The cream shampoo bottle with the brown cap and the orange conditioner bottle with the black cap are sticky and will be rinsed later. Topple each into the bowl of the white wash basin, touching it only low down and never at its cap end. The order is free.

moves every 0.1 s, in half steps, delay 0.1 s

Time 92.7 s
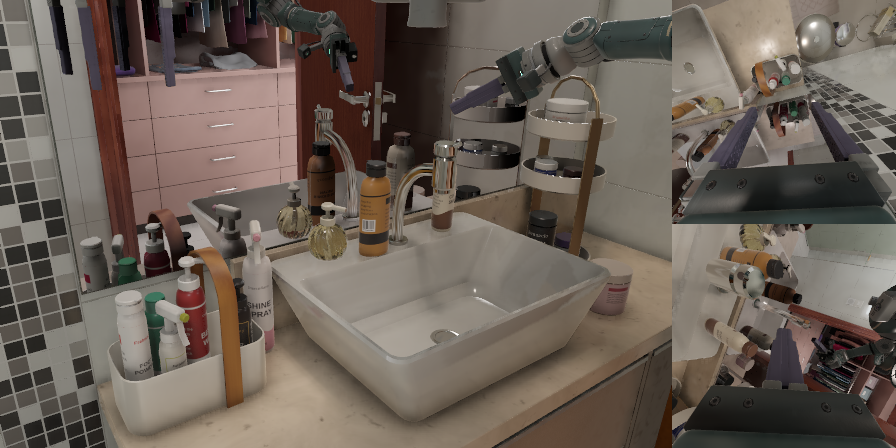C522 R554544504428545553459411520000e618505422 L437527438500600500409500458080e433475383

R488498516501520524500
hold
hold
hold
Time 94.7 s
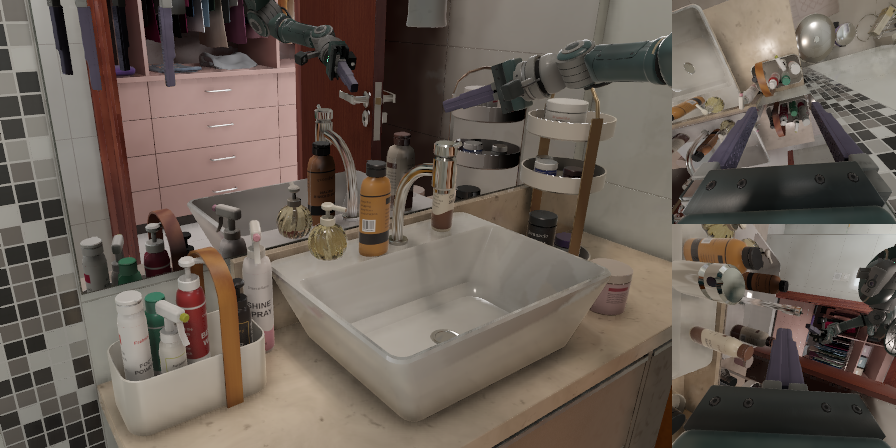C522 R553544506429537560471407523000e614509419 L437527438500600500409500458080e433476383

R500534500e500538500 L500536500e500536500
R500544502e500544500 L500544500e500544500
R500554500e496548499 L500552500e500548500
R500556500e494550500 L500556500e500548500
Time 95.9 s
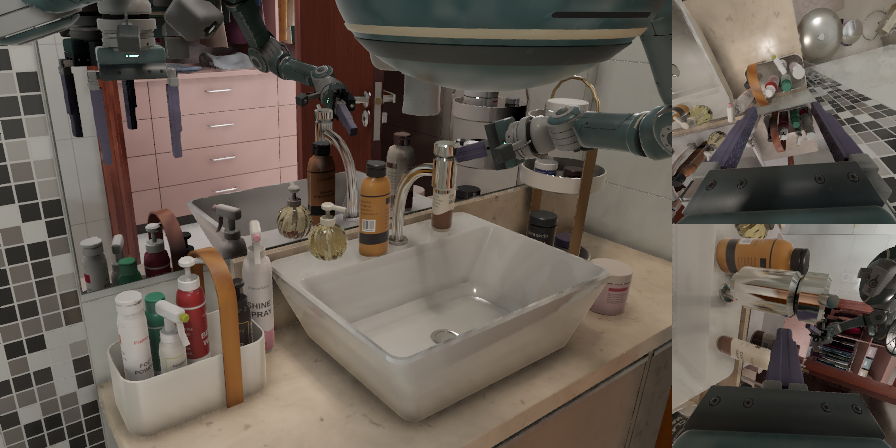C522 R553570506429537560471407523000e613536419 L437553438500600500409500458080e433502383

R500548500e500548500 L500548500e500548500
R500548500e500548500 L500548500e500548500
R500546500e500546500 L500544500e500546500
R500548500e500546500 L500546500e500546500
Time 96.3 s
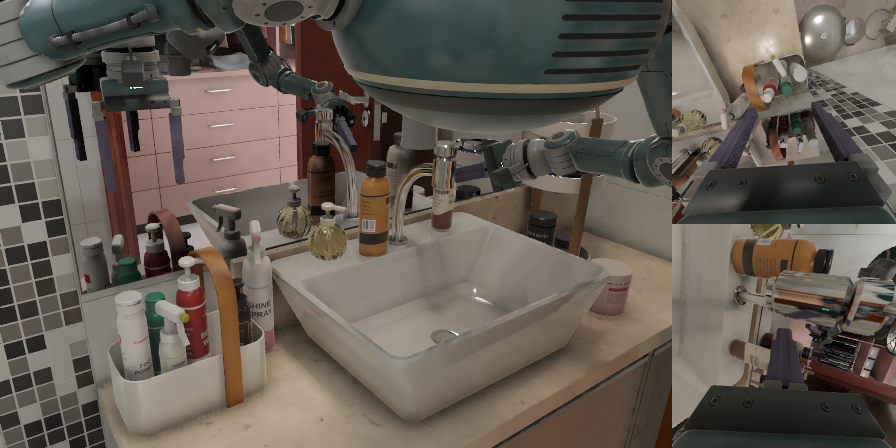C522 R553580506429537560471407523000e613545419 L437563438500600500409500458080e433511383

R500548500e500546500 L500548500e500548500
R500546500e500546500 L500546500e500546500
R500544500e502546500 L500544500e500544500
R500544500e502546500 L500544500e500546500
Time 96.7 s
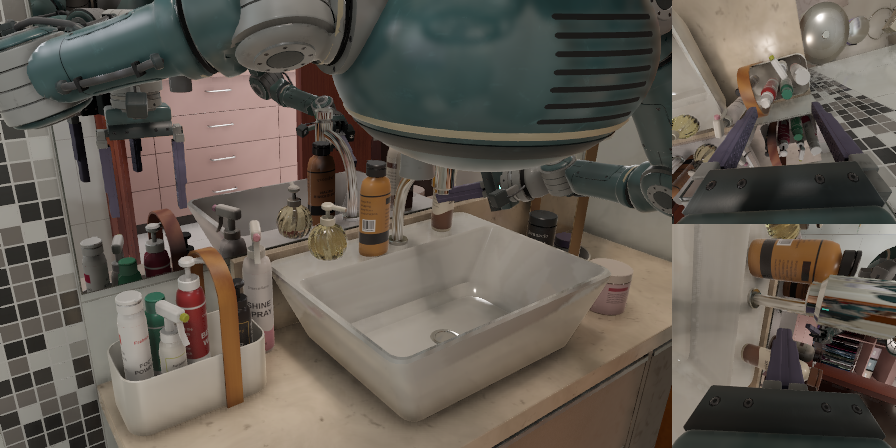C522 R553589506429537560471407523000e613555419 L437572438500600500409500458080e433520383

R502542500e504544499 L500542500e500546500
R502532500e508540500 L500532500e499542502
R500522500e506528500 L500522500e499528502
Re502514501
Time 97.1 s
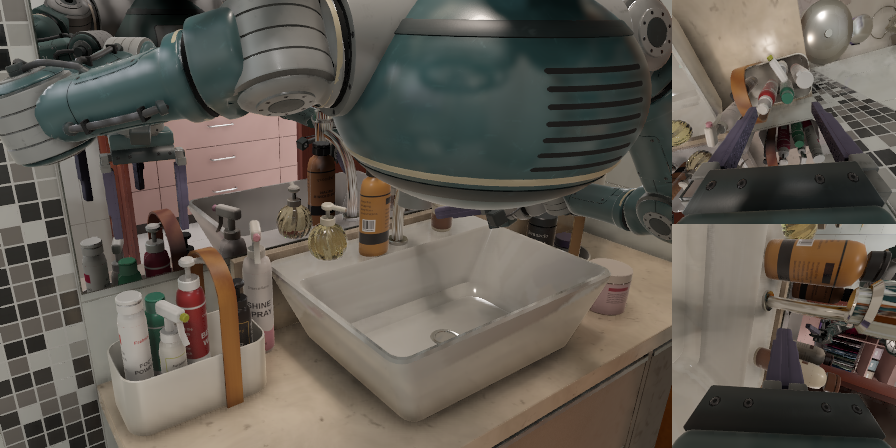C522 R553596506429537560471407523000e614562419 L437579438500600500409500458080e433528383

hold
hold
R488506493500498502500
R473512484500494502500
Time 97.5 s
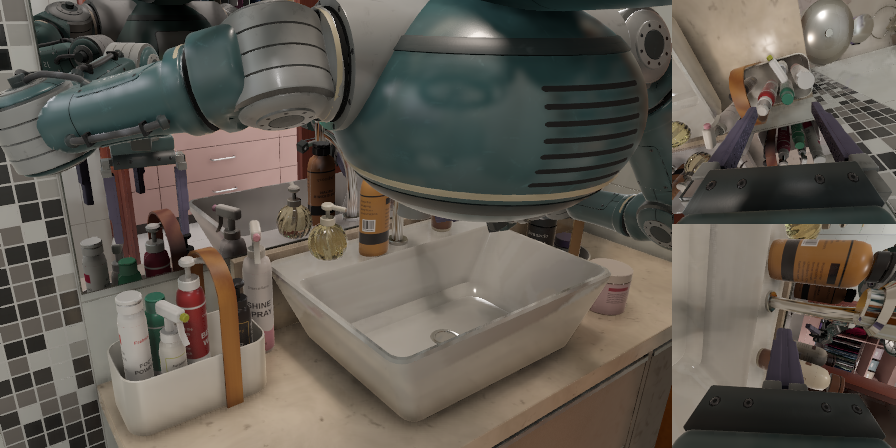C522 R553597506429537560471407523000e614563419 L437580438500600500409500458080e433528383

R455520476502494501500
R444522475502494501500
R447514478500496500500
R457504486
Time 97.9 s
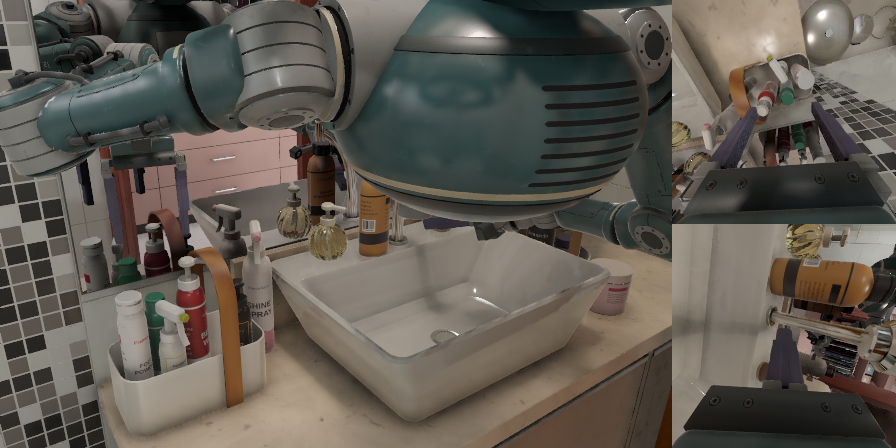C522 R544600502426535557471406520000e609566418 L437580438500600500409500458080e433528383

R476498494
hold
hold
hold
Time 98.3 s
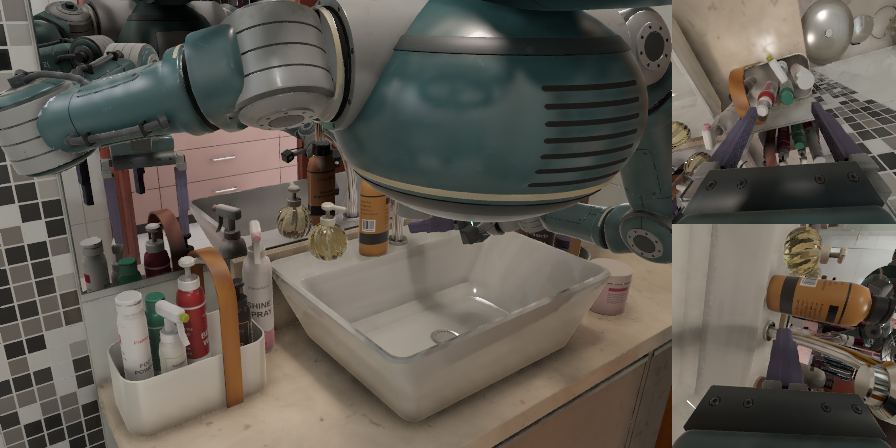C522 R539600500426536557470407521000e609566418 L437580438500600500409500458080e433528383

R489508507498498500500
R475514515
R461520524
R456522530
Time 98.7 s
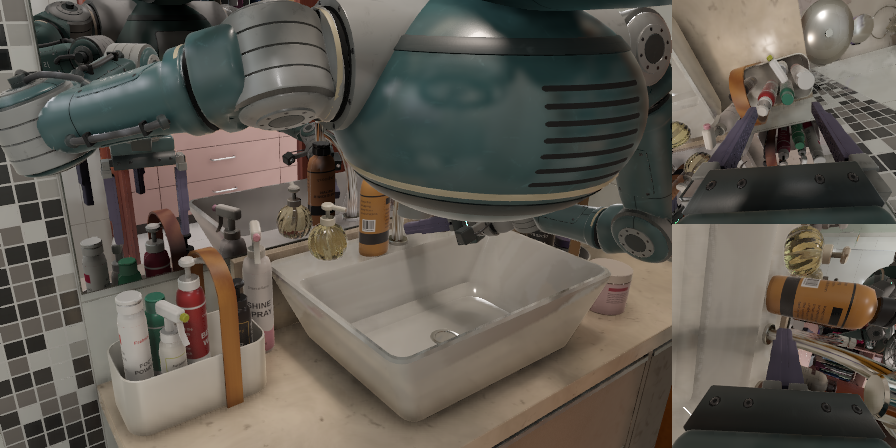C522 R535602503425536556471407521000e605567421 L437580438500600500409500458080e433528383

R456522532
R460520531
R466518527500500498500
R472514520500498498500
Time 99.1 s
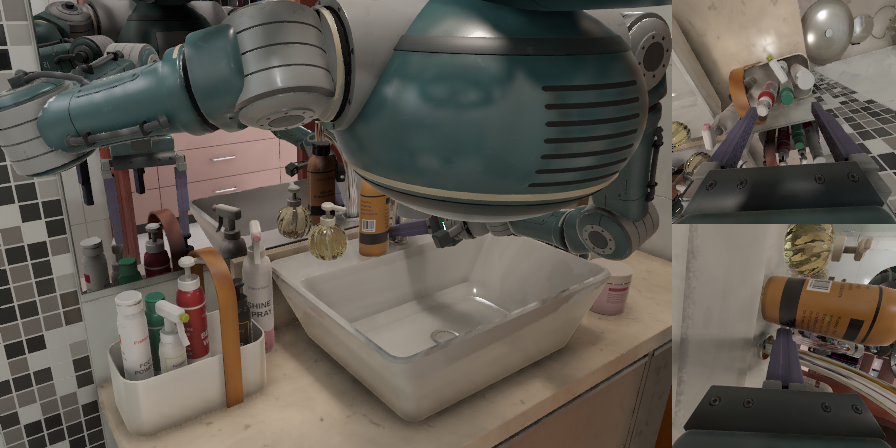C522 R527606509425536556470407521000e596569428 L437580438500600500409500458080e433528383

R484510510500490498500
R492506500498480500500
R495502495500472500500
R494500493500466500500
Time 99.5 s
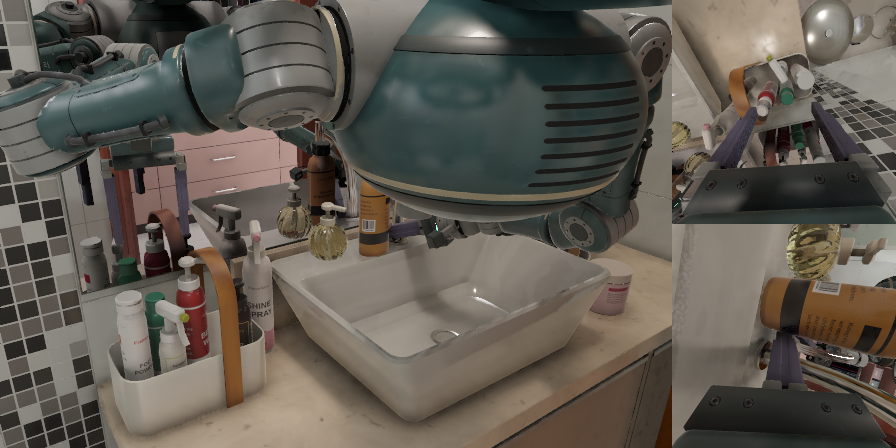C522 R525608510420537547468407518000e594568433 L437580438500600500409500458080e433528383

R493500489500464498500
R493498487500462498500
R493500481500462498500
R492500477500464500500
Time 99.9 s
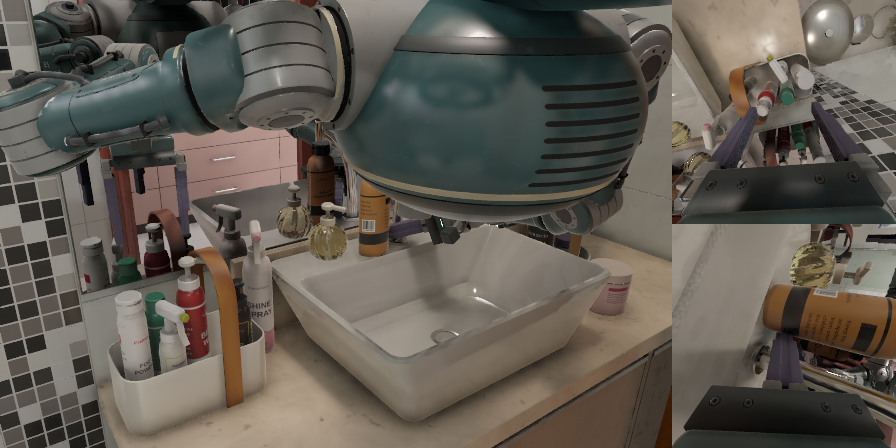C522 R523608507411537526464407509000e591564442 L437580438500600500409500458080e433528383

R493500473500468500500
R495500470500474498500
R495500472500480498500
R497502474500486498500
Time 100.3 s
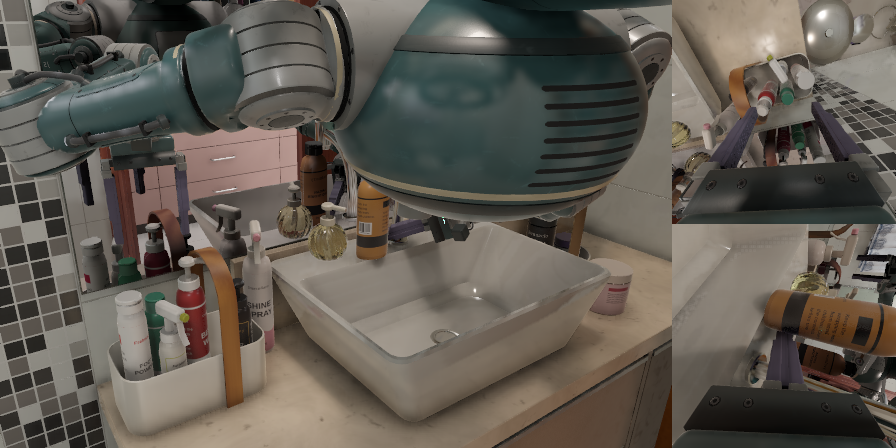C522 R522607502408538509462407502000e589561448 L437580438500600500409500458080e433528383

R497502474498492499500
R497502472498494499500
R497502472
R497500474
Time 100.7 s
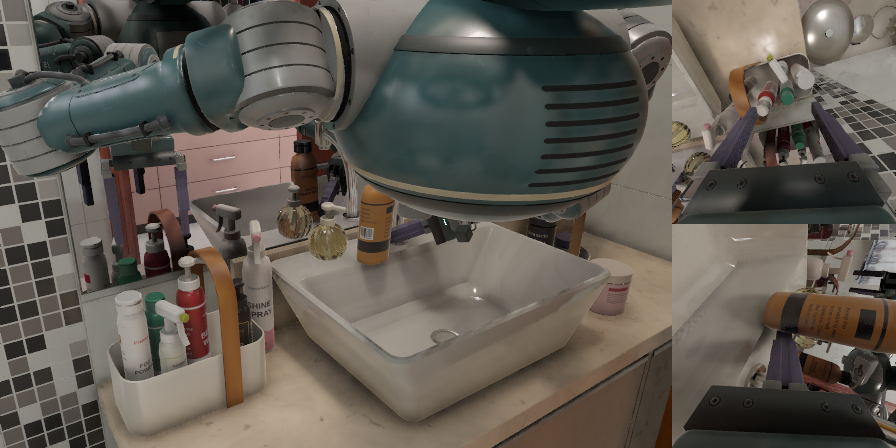C522 R522607497408539504461408501000e591562445 L437580438500600500409500458080e433528383

R500500475
R498500478502500500500
R498500476501498498500
R496498476
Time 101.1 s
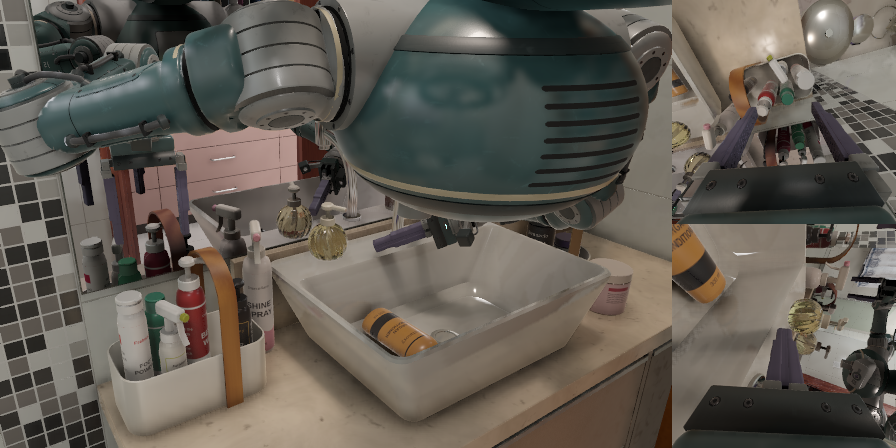C522 R521608492408539504461408501000e594564441 L437580438500600500409500458080e433528383

R496498484500498500500
hold
hold
hold
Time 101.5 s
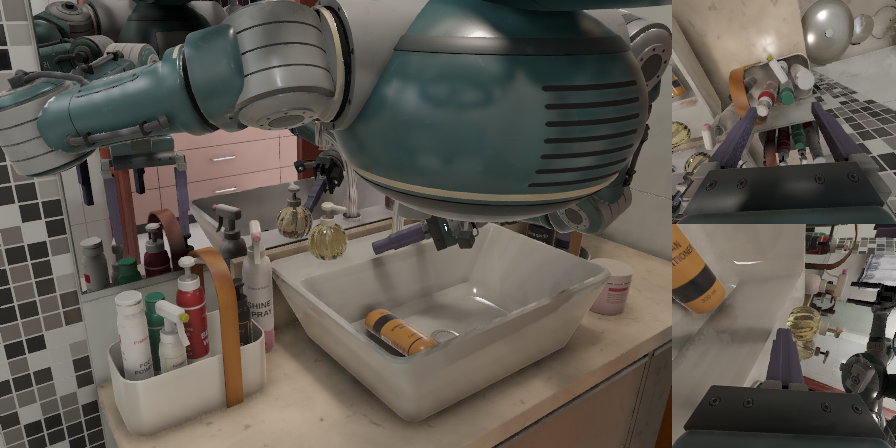C522 R521607491408539503461408500000e595565440 L437580438500600500409500458080e433528383

hold
hold
hold
hold
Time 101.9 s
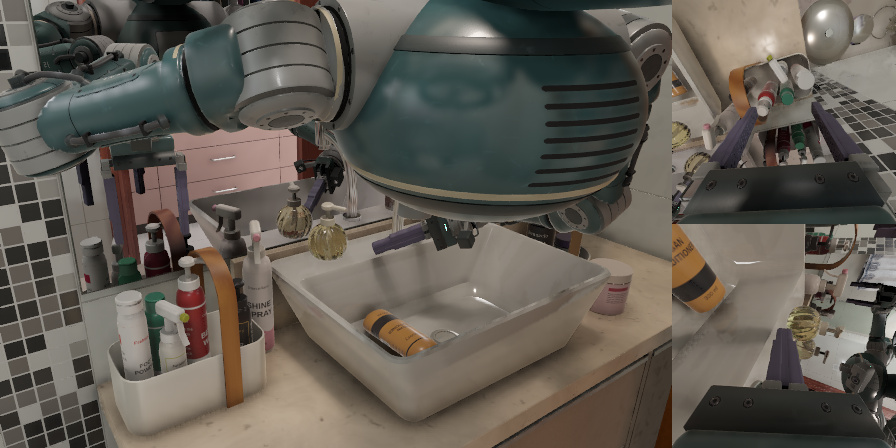C522 R521607491408539503461408500000e595565440 L437580438500600500409500458080e433528383

hold
hold
hold
hold
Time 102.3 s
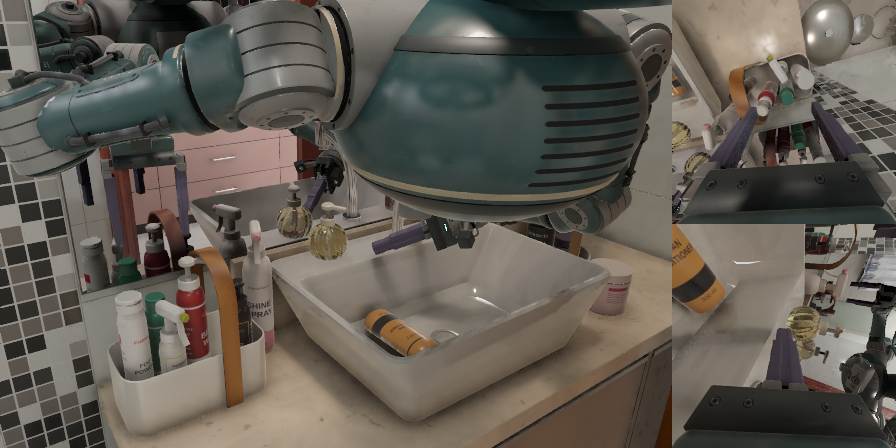C522 R521607491408539503461408500000e595565440 L437580438500600500409500458080e433528383

hold
R509498504499506502500
R518496508500516506500
R528494513501526510500
R534492518503532512500
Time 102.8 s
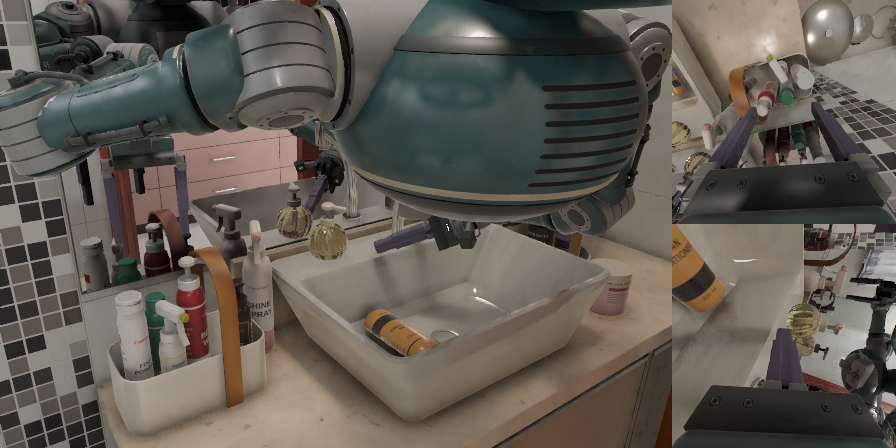C522 R523607492408537509463407503000e597566436 L437580438500600500409500458080e433528383

R536492520503536512500
R536492522502538510500
R536494522502538508500
R535494522502538508500
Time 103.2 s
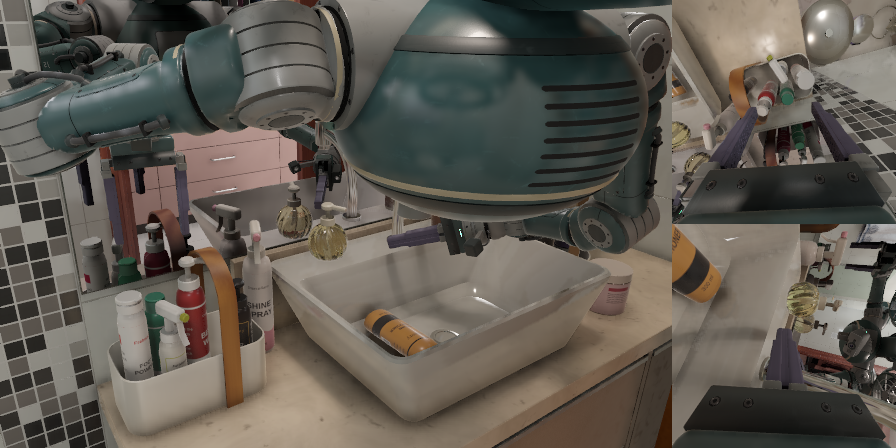C522 R530605495410530532471405509000e600568425 L437580438500600500409500458080e433528383

R535496522502538508500e505506453
R533496523503538505500
R533498525503538503500
R531498525503538503500
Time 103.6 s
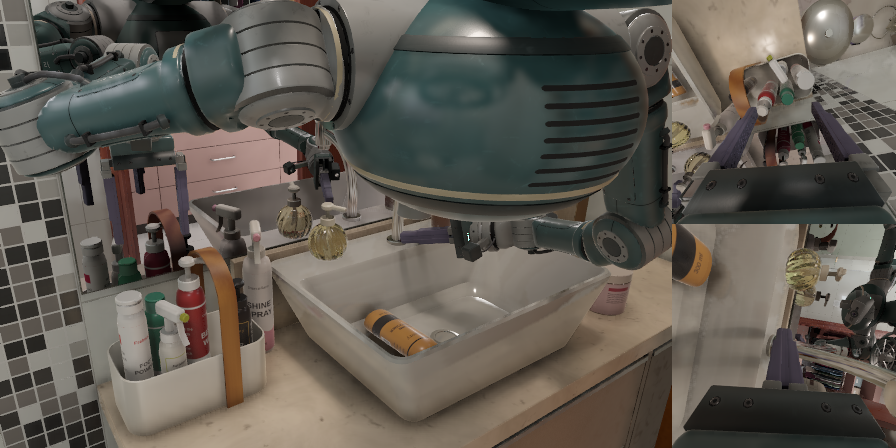C522 R537604500420526554478403514000e600570417 L437580438500600500409500458080e433528383

R529500524500538502500
R529498524502538501500
R527500526502540501500
R527500526502540501500
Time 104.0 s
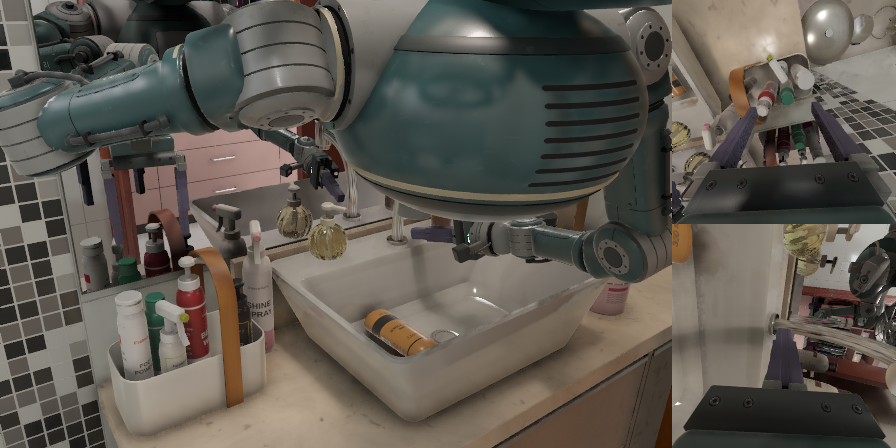C522 R543604505436524573484403518000e596571410 L437580438500600500409500458080e433528383

R525500527500538502500
R523500527500538502500
R524500529502538501500e480504503
R522500530502540501500e475504508
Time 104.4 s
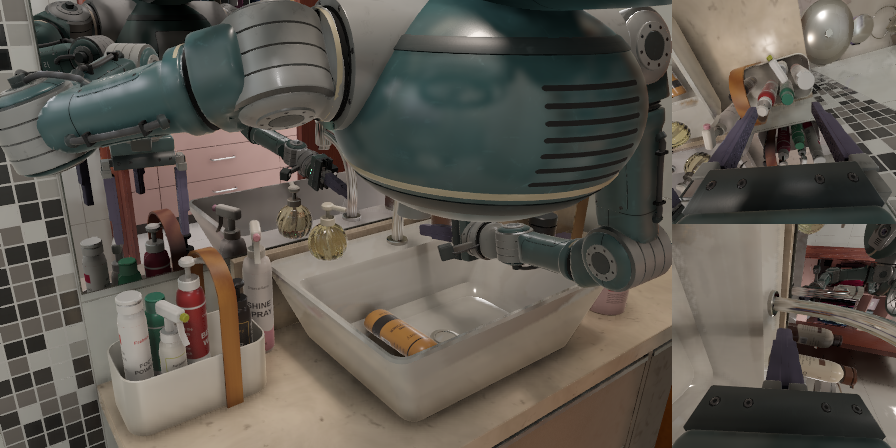C522 R548604510457523587490403521000e591572409 L437580438500600500409500458080e433528383

R522500530502538501500e463506509
R520500530502538501500
R517500527502532500500
R511498520502524500500
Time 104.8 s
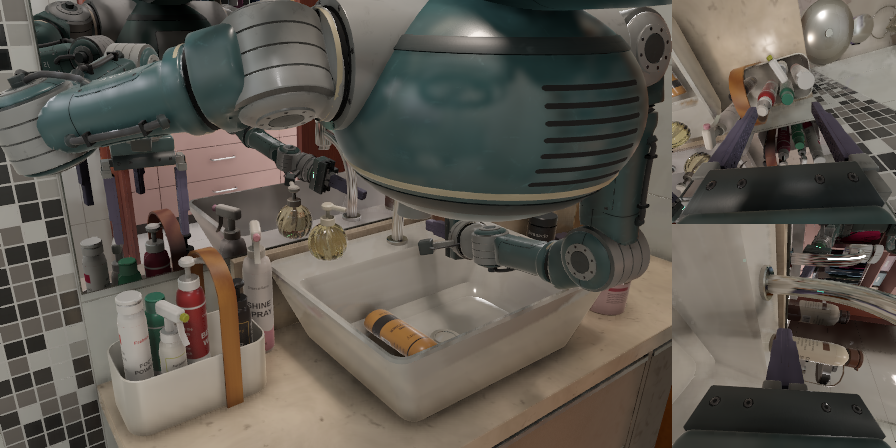C522 R552604516480521596496402520000e584573411 L437580438500600500409500458080e433528383

R507500511502514500500
hold
hold
R500500500
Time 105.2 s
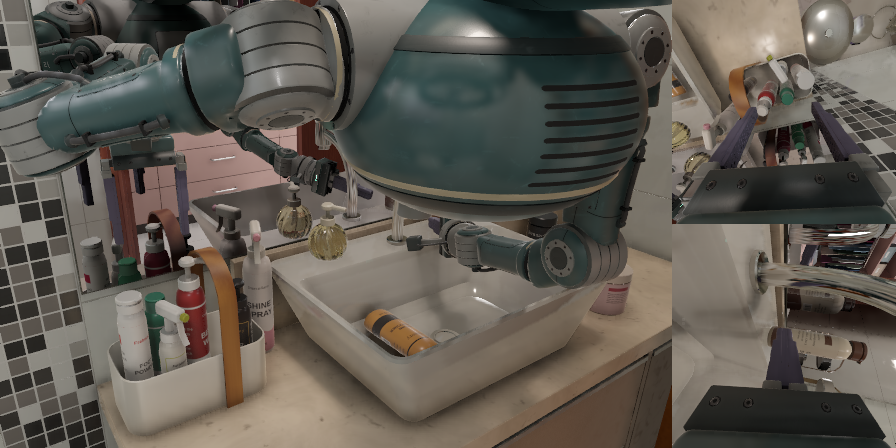C522 R553604518489520597498402520000e581573412 L437580438500600500409500458080e433528383

hold
hold
R498502515
R496506532
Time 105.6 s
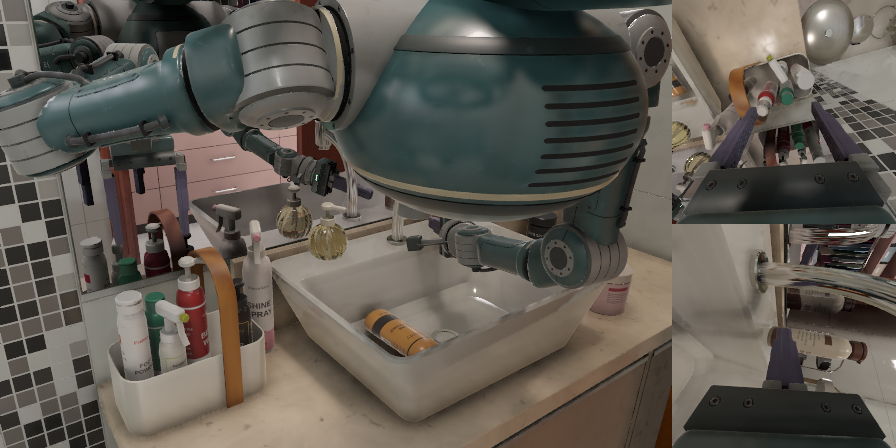C522 R553604518489520597498402520000e581573412 L437580438500600500409500458080e433528383

R494508549
R494510557
R492512558498500500500
R493512555
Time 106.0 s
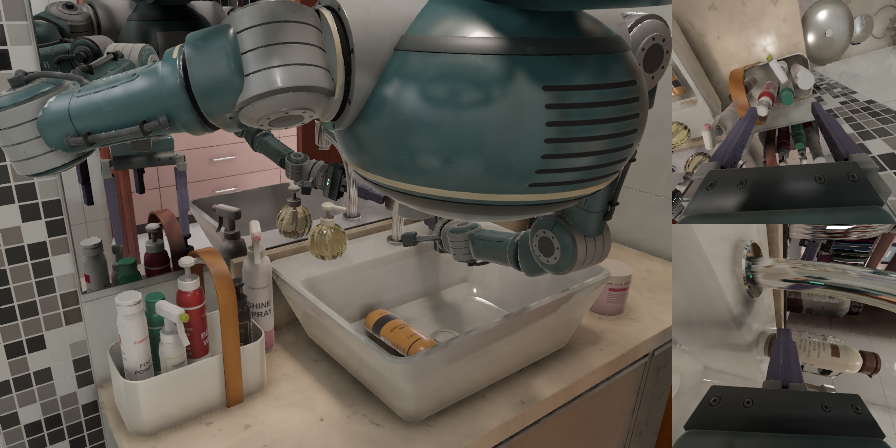C522 R552606529489520597498402520000e580572424 L437580438500600500409500458080e433528383

R495512547
R499508537500502498500
R510506522500510498500
R520502507500520500500
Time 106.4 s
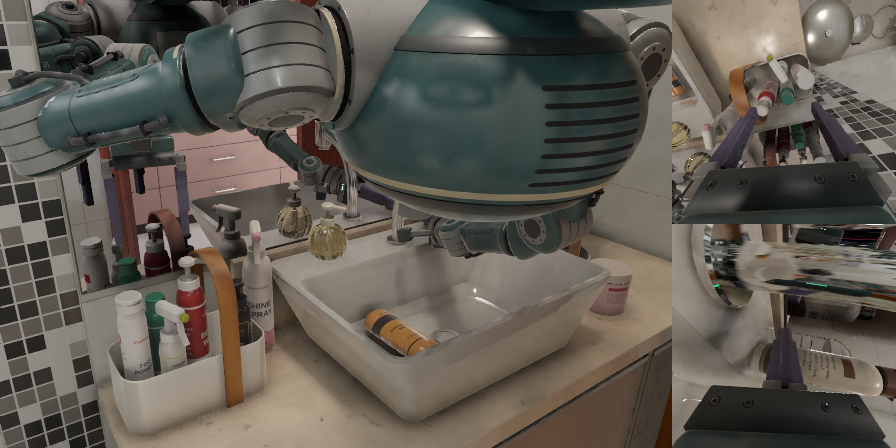C522 R552607536491520598498402520000e578569433 L437580438500600500409500458080e433528383

R530502495498526500500
R536502489498528500500
R540502486500524500500
R540502486500520500500
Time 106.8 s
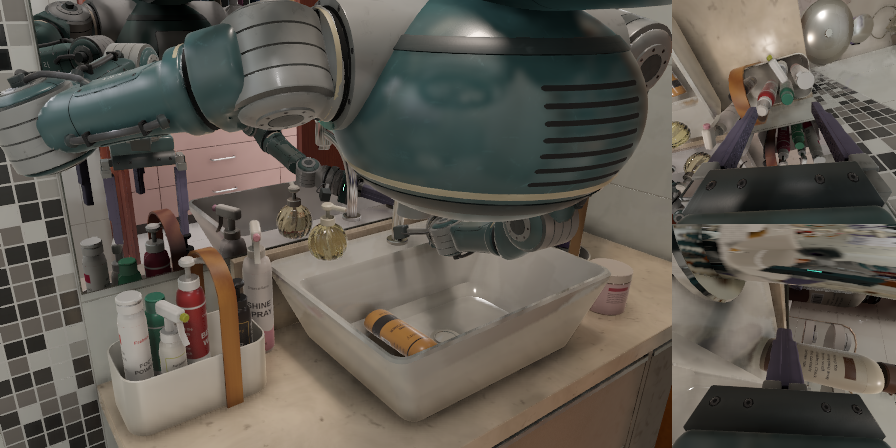C522 R558607535507520598502402520000e574570431 L437580438500600500409500458080e433528383

R538502486500516500500
R534502487500512500500
R532502488500510500500
R528500489
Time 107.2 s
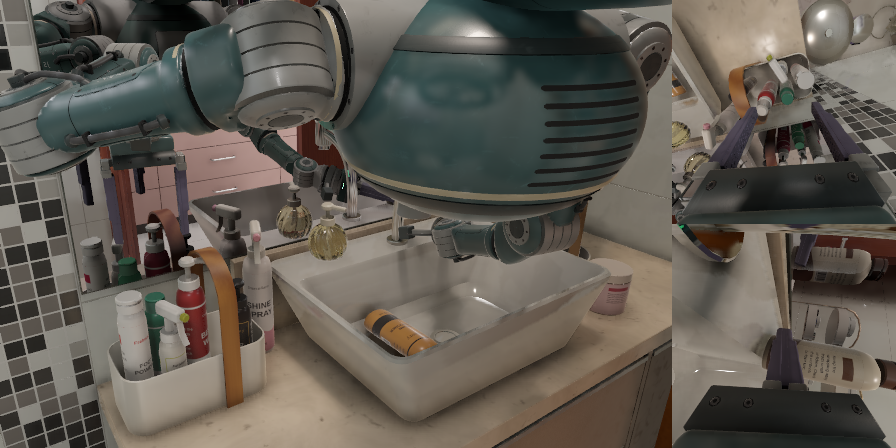C522 R564608533516520597504402520000e574571429 L437580438500600500409500458080e433528383

R527500491498504500500
R525500492500504498500
R525500492
R525502492500502500500
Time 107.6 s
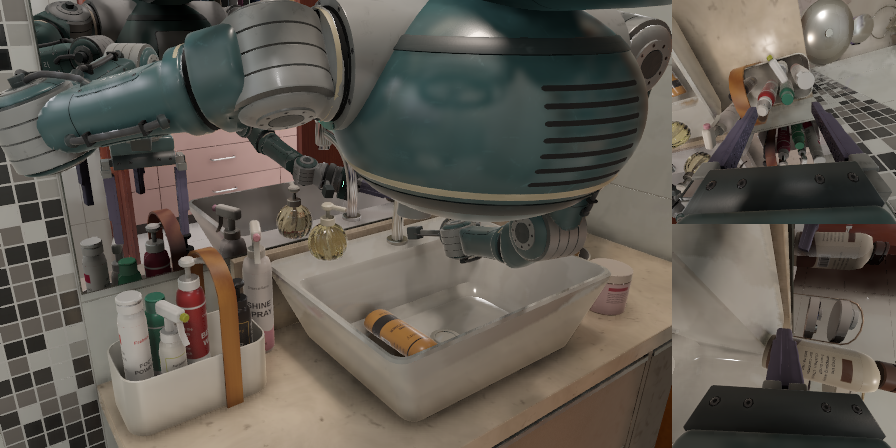C522 R569607531518520596504402520000e576571426 L437580438500600500409500458080e433528383

R527502491
R527502493
R527500493
R523500494
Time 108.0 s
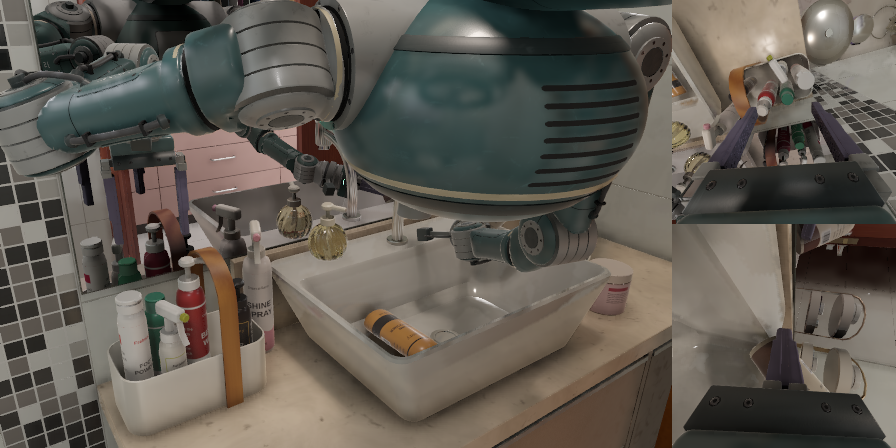C522 R574608529519521596504402520000e578572424 L437580438500600500409500458080e433528383

R514498497
R506500499
hold
hold
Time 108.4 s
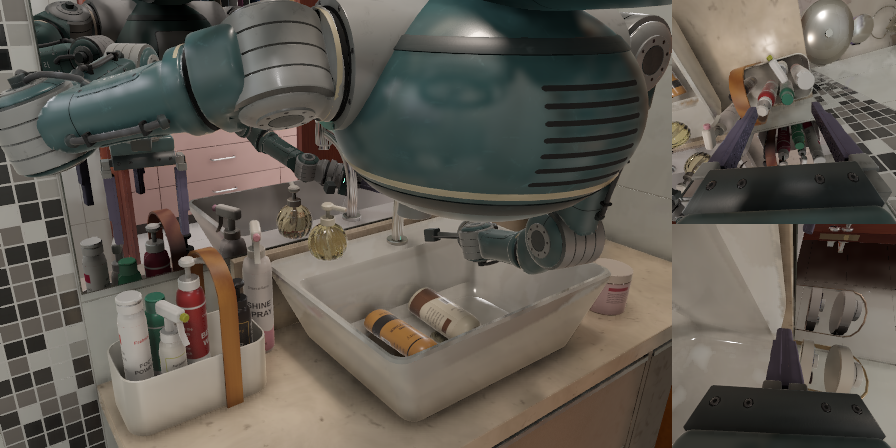C522 R576608529519521596504402520000e579572423 L437580438500600500409500458080e433528383

hold
hold
hold
hold
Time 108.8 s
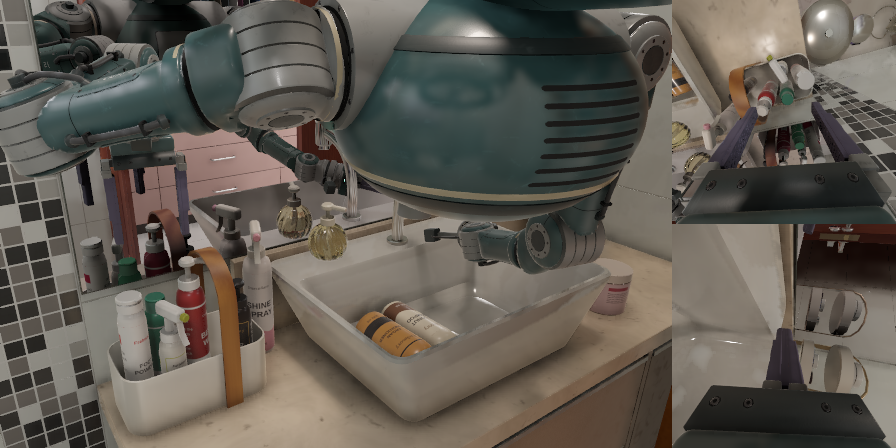C522 R576608529519521596504402520000e579572423 L437580438500600500409500458080e433528383

hold
R497492488500496500500
R495484472500492500540
R493476456500488500540e516506440
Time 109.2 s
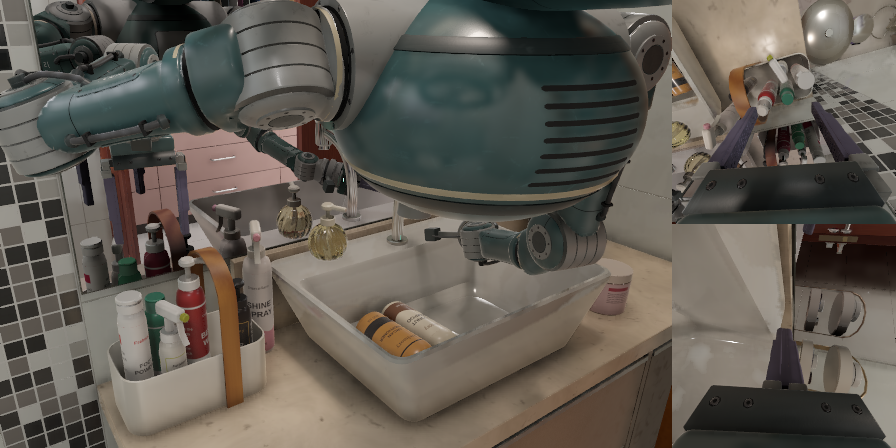C522 R575606527516521596504402520000e580573419 L437580438500600500409500458080e433528383

R491468447500486500540e519502429
R489462441500484500540e523498426
R489460439500484500540e530494431
R489460441502484500540
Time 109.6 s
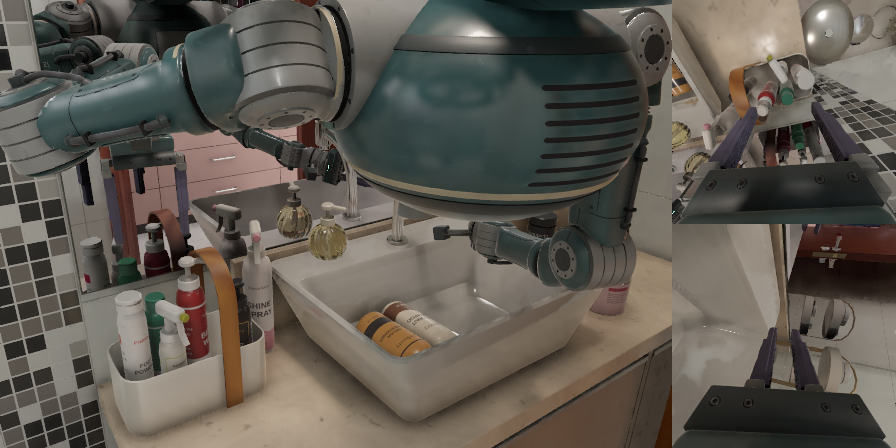C522 R573600516507521597502402521029e584573405 L437580438500600500409500458080e433528383

R490462443502484500540
R492468452502486500540
R495474462500490500533
R497486480
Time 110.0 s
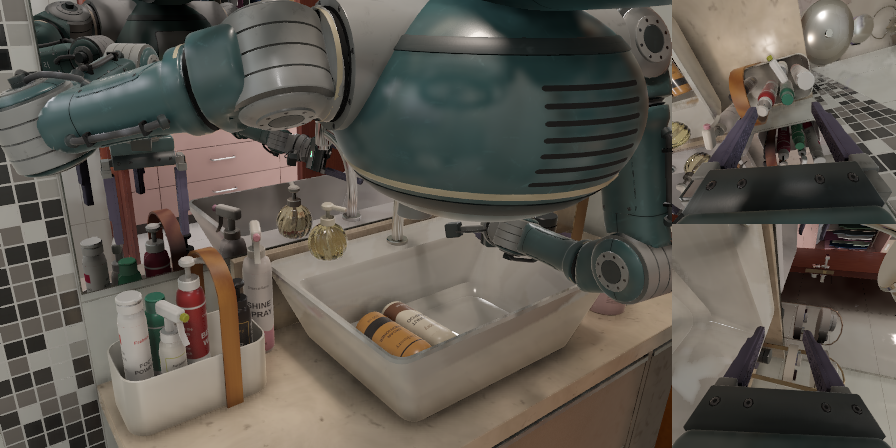C522 R572593506497521598500402521065e593570396 L437580438500600500409500458080e433528383

R498494492
hold
hold
hold
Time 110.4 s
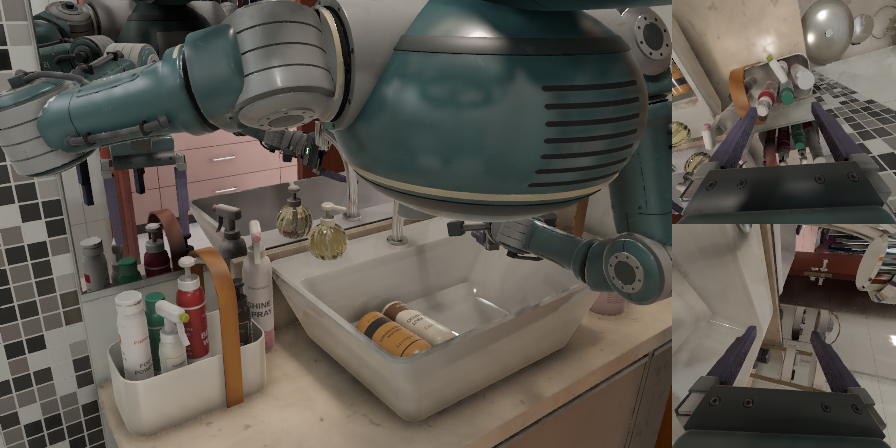C522 R571593505497521598500402521080e594569395 L437580438500600500409500458080e433528383

hold
hold
hold
hold
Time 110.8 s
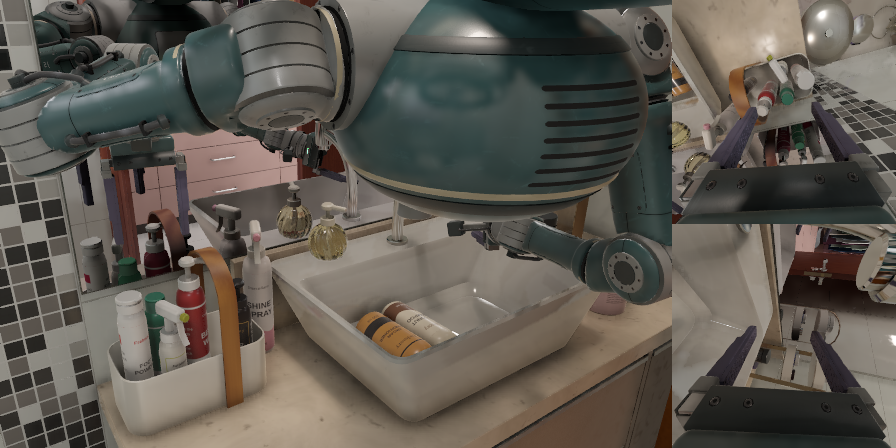C522 R571593505497521598500402521080e594569395 L437580438500600500409500458080e433528383

hold
hold
hold
hold
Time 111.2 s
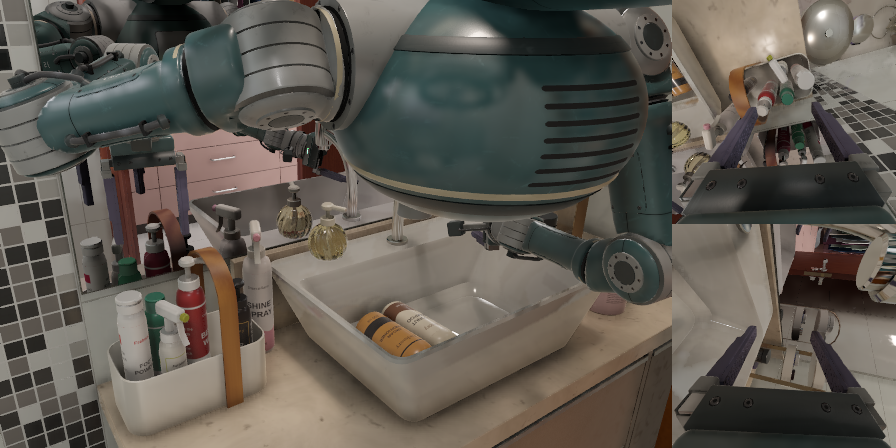C522 R571593505497521598500402521080e594569395 L437580438500600500409500458080e433528383

done
